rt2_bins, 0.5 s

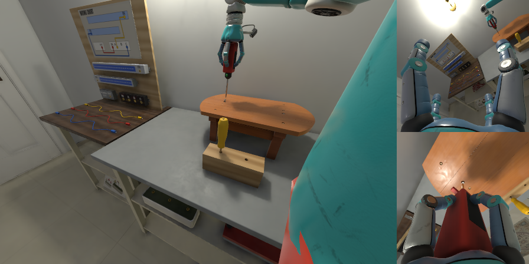R 450 -625 321, -1 1 -100, -15 99 1, 35, tips 0 -24 123, 24 0 122, 0 25 122, -25 0 122. L 450 348 578, 34 -94 -7, -94 -34 5, 126, tips 0 73 123, 73 0 123, 0 -73 123, -73 0 123. Base. Head -49 31. Camera 136 -68 366, 56 -64 -52, -75 -66 0

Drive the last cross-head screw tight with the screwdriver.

0 129 130 123 128 128 128 214 128 128 128 128 128 128 128 128 128 128 128 128 128 128 128 128 128 128 0 128 128 128 128 128 128 128 128 128 128 128 128 128 128 128 128 128
